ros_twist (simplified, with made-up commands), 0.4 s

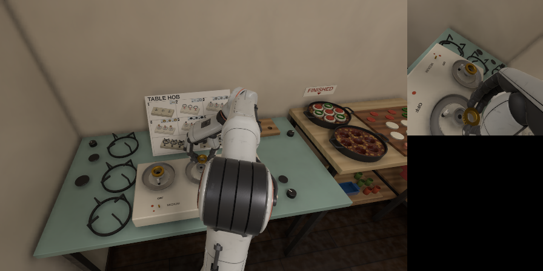R 548 -69 151, 1 0 -100, 26 96 0, 34, tips 21 36 177, 34 91 178, 9 91 178, -14 61 80, -31 59 72. Base. Camera 11 35 762, 73 -15 -67, -20 -98 0

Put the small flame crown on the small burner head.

twist: {linear: {x: -0.026, y: 0.014, z: -0.050}, angular: {x: 0.07, y: 0.07, z: 0.00}}
gripper: {position: 0.019}
thumb: {thumb_x: 0.000, thumb_y: 0.000, thumb_z: 0.000}
index: {index_x: 0.000, index_y: 0.000, index_z: 0.000}
middle: {middle_x: 0.000, middle_y: 0.000, middle_z: 0.000}
ring: {ring_x: 0.000, ring_y: 0.000, ring_z: 0.000}
little: {little_x: 0.000, little_y: 0.000, little_z: 0.000}
cmd_vel: {linear: {x: 0.000, y: 0.000}, angular: {z: 0.000}}
